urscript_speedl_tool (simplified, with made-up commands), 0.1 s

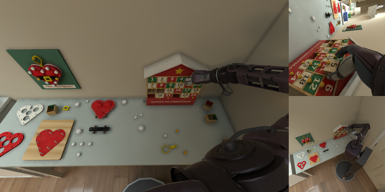R 251 482 470, -2 79 61, -100 -1 -2, 61, tips 12 2 105, 20 76 106, 5 76 105, -8 34 51, -18 33 47. Base. Head -26 52. Camera 1521, 0 79 62, 100 0 0

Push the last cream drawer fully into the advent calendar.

speedl(in_tool([0.047, -0.011, -0.036, 0.00, -0.35, 0.00]), a=5)
rq_move(63)
set_thumb([0.000, 0.000, 0.000])
set_index([0.000, 0.000, 0.000])
set_middle([0.000, 0.000, 0.000])
set_ring([0.001, -0.013, 0.021])
set_little([0.008, -0.003, 0.025])
set_base([0.000, 0.000, 0.00])
set_head([0.00, 0.00])
